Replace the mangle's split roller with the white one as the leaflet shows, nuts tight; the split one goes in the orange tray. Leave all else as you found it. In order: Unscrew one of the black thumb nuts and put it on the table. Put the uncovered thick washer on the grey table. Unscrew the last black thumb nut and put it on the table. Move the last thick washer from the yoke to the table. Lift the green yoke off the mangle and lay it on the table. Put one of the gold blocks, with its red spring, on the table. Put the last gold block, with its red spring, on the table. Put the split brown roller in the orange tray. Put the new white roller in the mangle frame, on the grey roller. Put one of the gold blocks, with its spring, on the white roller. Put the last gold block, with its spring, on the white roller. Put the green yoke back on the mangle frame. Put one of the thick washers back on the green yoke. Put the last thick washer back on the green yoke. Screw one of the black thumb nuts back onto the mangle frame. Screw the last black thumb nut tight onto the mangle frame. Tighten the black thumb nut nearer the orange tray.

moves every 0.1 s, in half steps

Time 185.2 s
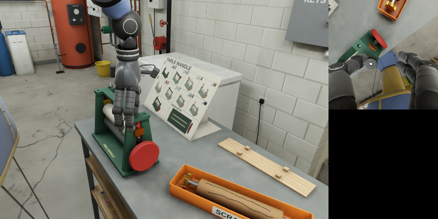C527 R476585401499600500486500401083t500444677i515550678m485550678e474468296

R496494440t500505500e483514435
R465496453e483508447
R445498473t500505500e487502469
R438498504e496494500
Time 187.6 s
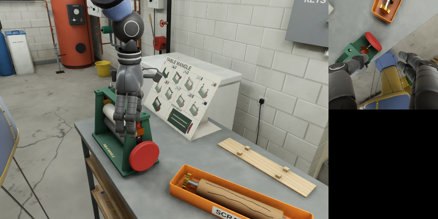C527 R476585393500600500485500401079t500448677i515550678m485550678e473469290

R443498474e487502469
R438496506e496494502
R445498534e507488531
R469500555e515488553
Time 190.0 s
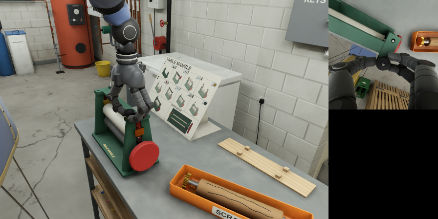C527 R473589411499600500582501442024t500474660i515521661m485522661e476464309

R496498502500558498500t500504496i500492496m500492496
R500498502500586498500t500507494i500487494m500487494e508512495
R498498502500600500500t500510495m500487494
R496496504498602500500t500512496i500488495m500486495e510512497
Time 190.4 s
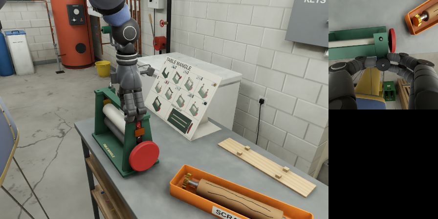C527 R473590411500600500534500406022t500474657i515518660m485520660e478466308

R496496504498602500500t500512495
R496496504500600500500e505510493
R498496504500600500500t500511495m500485493
R498496504498602500500
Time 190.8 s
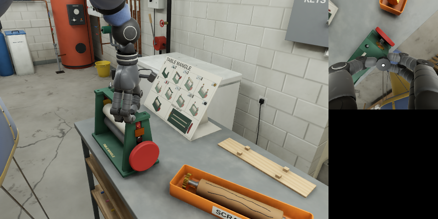C527 R473590411500600501472500404022t500475658i515518660m485520661e479468307

R498496504498602500500e508514499
R498496504498602498500
R500496504498602498500e508510495
R500496504500602500500
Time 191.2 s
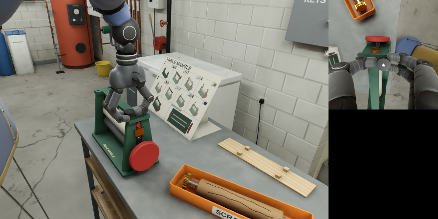C527 R473590411500600500411500455022t500475658i515518661m485520661e481470307

R500496504500602500500e507512493
R500496504498604500500
R500496504498602500500e506512497
R502496504500600500500
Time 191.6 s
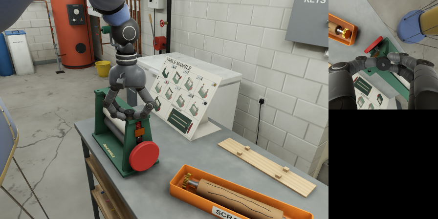C527 R473590411500600500403500526022t500475658i515518661m485520661e482473307

R502496502500602500500e505512491
R502496502500604500500
R502496502498602500500e506510495
R502496502500600502500
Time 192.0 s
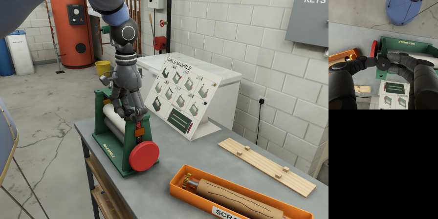C527 R473590411500600500438500578022t500475658i515518661m485520661e483475307

R500496502500602502500e505512493
R500496500500592500500e496492496
R500496500498576500500e484472502
R500496500500548500500
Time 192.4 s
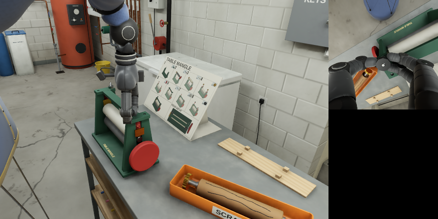C527 R472590411500600500502500600021t500475658i515518660m485520661e482472307

R502496500500522502500
hold
R502496498500502500500
Rm500486493
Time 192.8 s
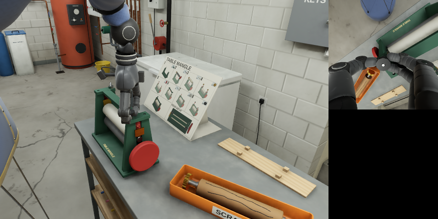C527 R472590411500600500506500600021t500475658i515518661m485520661e482472307

Rt500505498i500494497m500493497
R502494498t500499500i500499500m500499500
Rt500498500i500501500m500501500
Rt500497500i500502500m500502500
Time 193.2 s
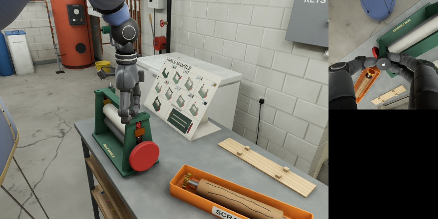C527 R473589411500600500507500600026t500473658i515520662m485522662e482472307

R500496500t500496500i500503499m500503499
Rt500492501i500511499m500509499
R498478502500496500500i500514498m500511499e489490491
R496450504500490500500t500497500m500508499e477474488
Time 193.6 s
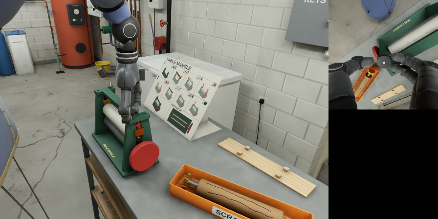C527 R473587411500600500505500600043t500466659i515531660m485531660e481471306

R486436523500466500500i500504500e476464504
R475442549500430500500e482460536
R467458572500404500500i500498500e488462563
R462472582500392500500e490466575
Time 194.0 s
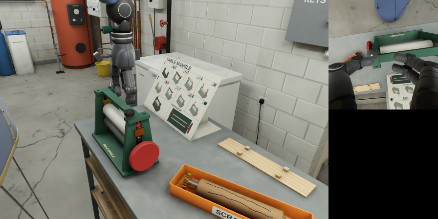C527 R469577419500600500462500593045t500466658i515533660m485533660e476462314

R460482582500388500500e490470577
R461486576500388500500e489474573
R463488572502392500500e487476570
R465490570502392500500e487478568
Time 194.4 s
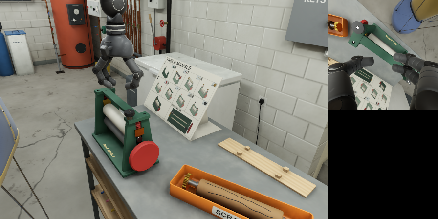C527 R462574436500600499407500537044t500466658i515533660m485533660e473455331

R465492570502392500500e485480568
R467494570502392502500e481480566
R467494570502392502500e476480565
R467494570502390500500e475480567
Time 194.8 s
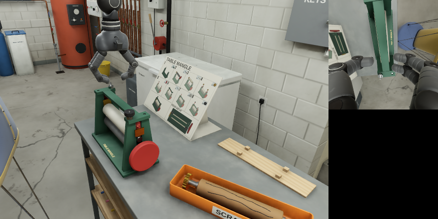C527 R455573452500600500413499451044t500466658i515533660m485533660e468450346

R467496568502392500500e472480565
R465498568502390500500e468480566
R467498568502392500500e464480566
R467496570502390500500e460480566
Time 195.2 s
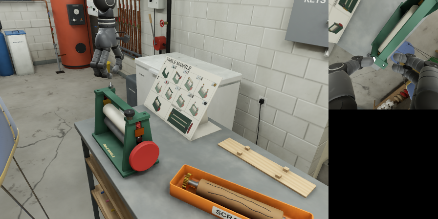C527 R448573466500600499474499403044t500466658i515533660m485533660e460445361

R465498572502390500500e458482567
R465502572502392500500e456484567
R465506572502392502500e455486571
R463518572502390502500
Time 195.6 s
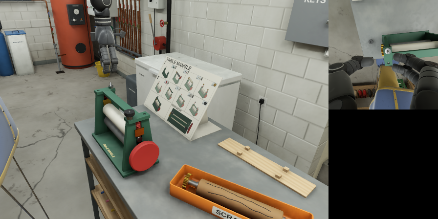C527 R441574481500600499550499413044t500466658i515533660m485533660e450440377

R465530574502388500500
R465550570502384500500
R468566564502390502500e462514584
R475592551502414502500e480532582
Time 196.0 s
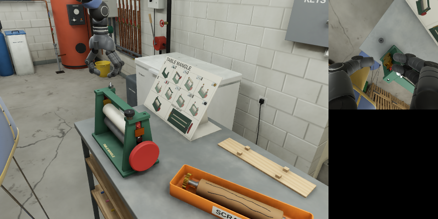C527 R435585495500600499597500476044t500466658i515533660m485533660e440441395

R482612538504446500500e502550580
R486632522504474500500e526566576
R493638509e541576568
R496628498e567594549
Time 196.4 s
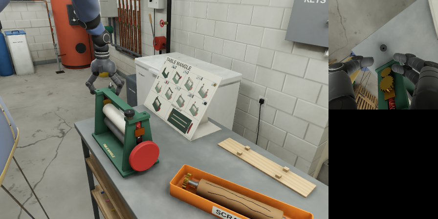C527 R433613500500600499600500494044t500466658i515533660m485533660e443453412

R496608496e568592535
R498596496e556582533
R498582498e555580525
R496566498e566586513
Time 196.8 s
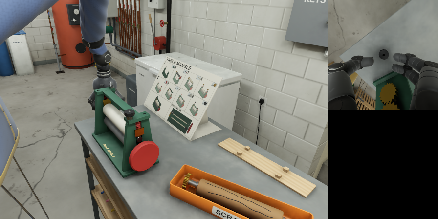C527 R433632500500600500600500493044t500466658i515533660m485533660e455471419

R498540498e554568501
R500514498e532538497
Re516518496
hold
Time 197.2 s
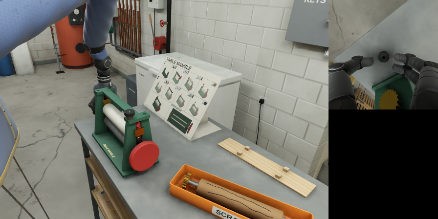C527 R433636499500600500600500493044t500466658i515533660m485533660e462480418

hold
hold
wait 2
R500498498
R500498496
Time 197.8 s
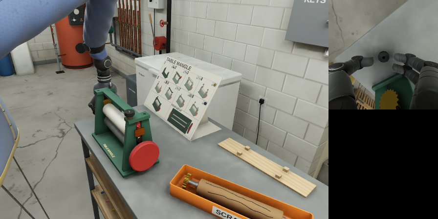C527 R433636499500600500600500493044t500466658i515533660m485533660e463480418

hold
hold
R498502500
R498522500e521536504
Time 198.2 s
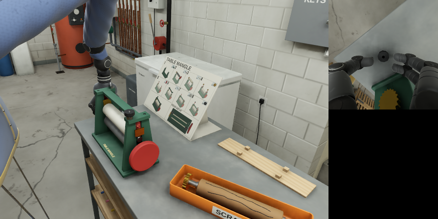C527 R433636499500600500600500493044t500466658i515533660m485533660e463480418

R498542498e537564506
R498542498e539566504
R498528498e528552503
R496512498
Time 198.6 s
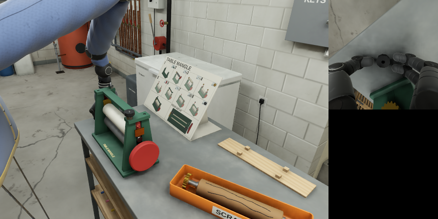C527 R433644499500600500600500493044t500466658i515533660m485533660e470492419

R496504498
Rm500500501
Ri500500501
Rt500505500i500497501m500497501
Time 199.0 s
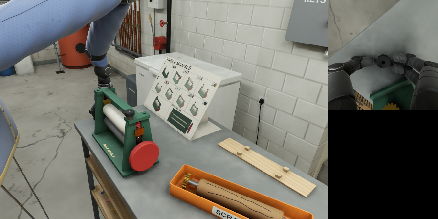C527 R433644499500600500600500493044t500466658i515532659m485533659e470492419

Rt500513501i500489501m500489501
Ri500489501m500489501
Rt500510500i500489500m500489500
Rt500496500i500501500m500501500
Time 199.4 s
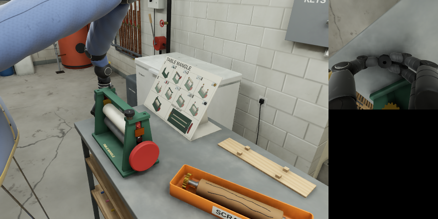C527 R433644499500600500600500493024t500477659i515524660m485523660e470492419

Rt500498498i500498498m500501499
Rt500501497i500495498m500499498
Rt500506497i500494498m500496498
hold
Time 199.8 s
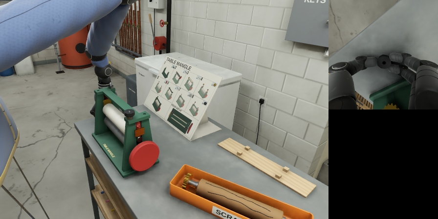C527 R433645499500600500600500493024t500476657i515523659m485522658e470493419

Rt500507498i500492499m500495500
hold
Ri500492498m500495499
Rt500507498i500491498
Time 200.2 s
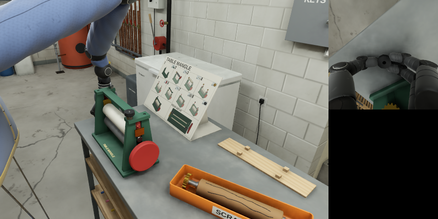C527 R433644499500600500600500493023t500477657i515523659m485521659e470493419

R496498498m500495498
R496490498
R498474500
R498446500500494500500
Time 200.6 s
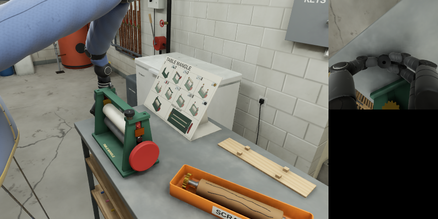C527 R433642499500600500600500493022t500476658i515523660m485520659e470491418

R498418498500486500500
R500390496500480500500
R503372494498476500500
R505362489498472500500i500491496
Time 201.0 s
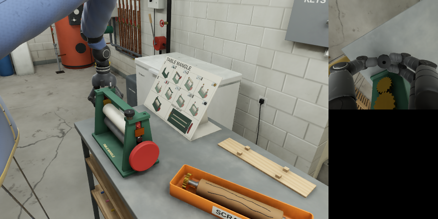C527 R433625498500600501600500504022t500476658i515523660m485520659e466476410

R506366483498470500500e468408439
R512366477498470500500e467410431
R517370468498470502500e468416425
R526382455498472502500e475426416
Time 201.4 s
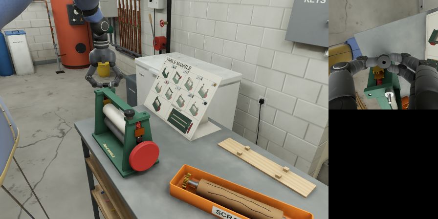C527 R436594493500600500596500528022t500476658i515522660m485520659e459457396

R530400443498474500500e483438413
R533430432498478500500e496456416
R535462432498482500500e505472425
R527498449498488500500e513492452
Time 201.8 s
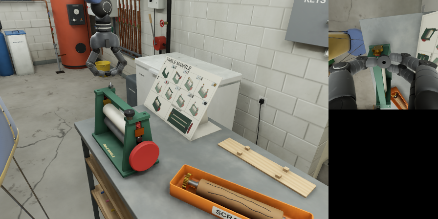C527 R443578480500600501590500543022t500476658i515522660m485520659e457446378

R515520470498494500500e516506482
R505522489
R500512498
R496502502
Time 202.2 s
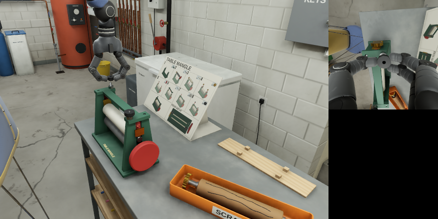C527 R445582476500600500589500546022t500476658i515522660m485520659e459447375

hold
hold
hold
Rt500508497i500490495m500496499
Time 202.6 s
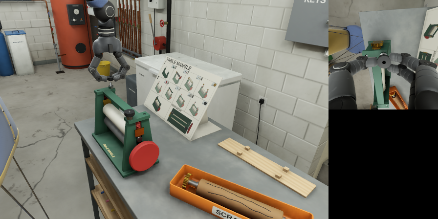C527 R445582476500600500589500545022t500476658i515522660m485520659e459447375

hold
R496498502
hold
R496498502
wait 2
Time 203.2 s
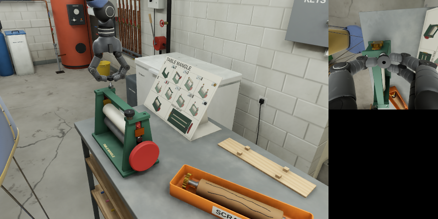C527 R445582476500600500589500545022t500476658i515522660m485520659e459447376

R496502500
R496504498
R496506500
R496506500
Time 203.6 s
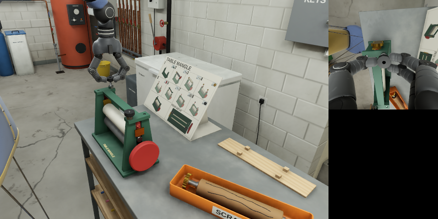C527 R445583476500600500589500545022t500476658i515522660m485520659e459448376

R496508502
R496506502
R498504500500498500500
R498504500
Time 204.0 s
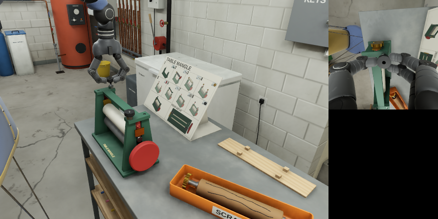C527 R445584476500600500589500546022t500476658i515522659m485520659e460448376

hold
hold
R496504502
R496506502
